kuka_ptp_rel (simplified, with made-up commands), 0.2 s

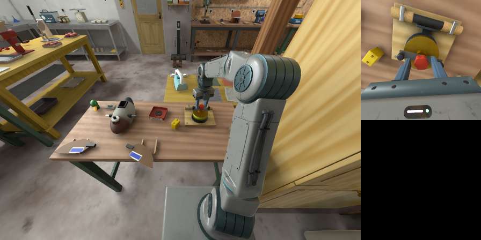R joints 12 25 20 93 -9 63 172, 585 30 120, 0 0 -100, 32 -95 0, 46. Torso joints 437. Camera 15 157 600, 68 0 -73, 1 -100 0

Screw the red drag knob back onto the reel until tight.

PTP_REL {A1 3.16, A2 0.61, A3 4.35, A4 -0.12, A5 -2.16, A6 0.37, A7 -19.04}
